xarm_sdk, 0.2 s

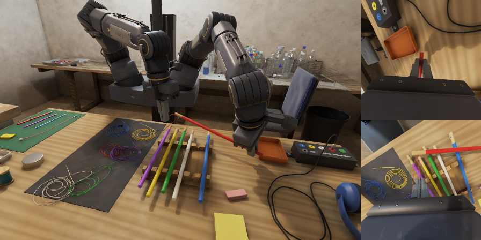R 504 173 95, -5 10 -99, 44 89 7, 1. L 561 451 43, -35 25 -91, 78 -45 -42, 9. Camera 1067 322 368, -89 -15 -44, -18 98 2
right.set_servo_cartesian([503.6, 173.2, 94.6, 175.8, -5.1, 154.0])
right.set_gripper_position(6)
left.set_servo_cartesian([561.0, 451.2, 43.1, -154.9, -2.0, 58.9])
left.set_gripper_position(69)

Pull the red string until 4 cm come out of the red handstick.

right.set_servo_cartesian([493.5, 177.6, 94.7, 175.1, -7.5, 145.3])
right.set_gripper_position(32)
left.set_servo_cartesian([597.7, 438.3, 37.3, -158.9, -1.6, 50.6])
left.set_gripper_position(47)
